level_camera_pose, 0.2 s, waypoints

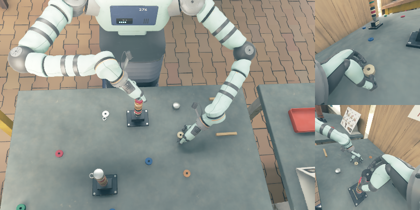R 22 891 474, 32 88 34, 58 10 -81, 16, tips 15 19 91, 14 58 92, 5 37 56. L 213 1132 393, -43 88 19, 42 0 91, 26, tips 13 -13 91, 13 -66 91, 5 -36 62. Base. Camera 1142, 9 90 43, 100 -10 0
R506723368532588534558510419016t500500500i500500500m500500500 L553783348457588519542500591026t500500500i500500500m500500500 B500500500

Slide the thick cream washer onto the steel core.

R506731368532589533558509419013t500501499i500498499m500500501 L553784348457588520541500591020t501496499i501505500m500500499 B501499500
